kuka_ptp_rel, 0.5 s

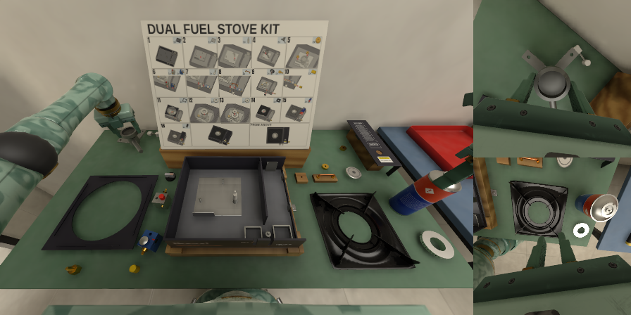R joints 82 93 -60 124 143 -126 57, 336 -430 257, 0 0 -100, 34 -94 0, 24. L joints 80 31 -58 33 87 -92 47, 668 436 95, 19 7 -98, 37 -93 0, 61. Torso joints 314. Base. Head 0 50. Camera 153 0 546, 64 0 -76, 0 -100 0

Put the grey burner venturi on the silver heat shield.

R: PTP_REL {A1 0.10, A2 0.04, A3 0.15, A4 -0.02, A5 0.28, A6 -0.25, A7 0.12}
L: PTP_REL {A1 -6.99, A2 16.79, A3 -0.89, A4 33.07, A5 7.89, A6 -8.58, A7 18.44}
L: GRIP(51.2)
SET_torso({t1 -1.1})
